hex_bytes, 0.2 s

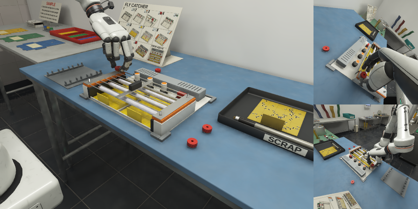R -147 293 807, -1 100 -1, 80 0 -60, 35, tips 21 38 176, 34 94 178, 9 95 177, -14 57 93, -31 56 84. Base. Camera 380, 1 50 86, 100 -1 0

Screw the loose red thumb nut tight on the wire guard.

7FC8017FF8027FF33DBD780080080080080080080080080080080080080A7F2805800800800
